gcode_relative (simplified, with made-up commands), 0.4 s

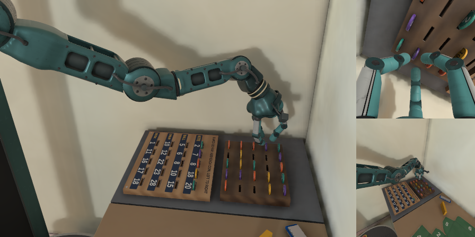R 599 387 67, 9 10 -99, -98 -18 -10, 23, tips 0 -20 152, 17 10 152, -17 10 152. Base. Camera 679 -511 628, -32 81 -49, 94 35 -4

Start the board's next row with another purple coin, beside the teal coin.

G91 G1 X0.5 Y-0.8 Z-21.1 A0.0 B0.0 C0.0 S13.1
M100 (thumb) 0.0 6.8 0.2
M100 (index) -2.8 -2.3 0.5
M100 (middle) 4.4 -3.1 0.7
